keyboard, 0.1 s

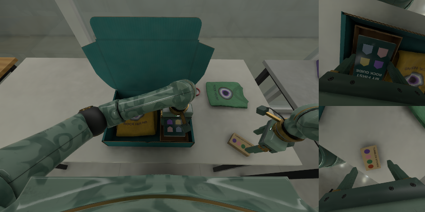R 374 482 144, -7 99 7, 66 -1 75, 86. L 66 499 233, -1 100 -1, -100 -1 0, 90. Base. Head 0 57. Camera 564, 0 84 54, 100 0 0

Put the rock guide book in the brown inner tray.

L> f2 s2 x4
